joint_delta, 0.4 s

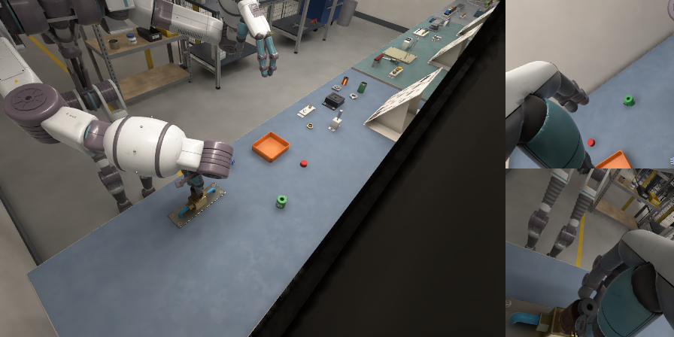R joints 96 2 -82 43 107 -109 -124, 751 66 128, -1 0 -100, -98 19 1, 20, tips 21 36 153, 34 77 155, 9 76 155. L joints 72 56 -18 115 61 -105 32, 649 381 425, 0 0 -100, -100 0 0, 119, tips 21 14 152, 30 -130 154, 6 -130 154. Torso joints 519. Camera 1213 -183 804, -43 50 -75, 68 73 9

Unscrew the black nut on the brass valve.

R489528524535512543597509t500495500i499507500m500506499 L501499499500499499501500
